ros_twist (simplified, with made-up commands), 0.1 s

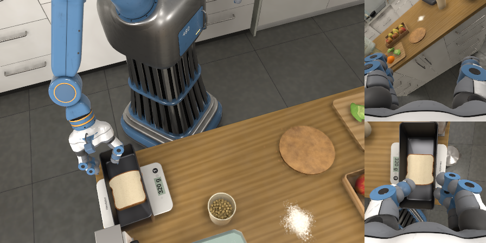R 300 -643 157, 42 -26 -87, -64 -77 -8, 32, tips 0 -28 116, 15 26 118, -15 26 117. L 413 44 255, 52 -72 -45, -85 -37 -38, 115, tips 0 72 116, 15 -71 117, -15 -71 117. Camera 696 -803 900, -32 42 -85, 85 53 -6

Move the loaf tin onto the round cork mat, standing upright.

right_twist: {linear: {x: 0.010, y: -0.084, z: -0.088}, angular: {x: 0.00, y: 0.00, z: 0.00}}
right_gripper: {position: 0.031}
right_thumb: {thumb_x: 0.000, thumb_y: 0.000, thumb_z: 0.000}
right_index: {index_x: 0.000, index_y: 0.000, index_z: 0.000}
right_middle: {middle_x: 0.000, middle_y: 0.000, middle_z: 0.000}
left_twist: {linear: {x: 0.000, y: 0.000, z: 0.000}, angular: {x: 0.00, y: 0.00, z: 0.00}}
left_gripper: {position: 0.115}
left_thumb: {thumb_x: 0.000, thumb_y: 0.000, thumb_z: 0.000}
left_index: {index_x: 0.000, index_y: 0.000, index_z: 0.000}
left_middle: {middle_x: 0.000, middle_y: 0.000, middle_z: 0.000}
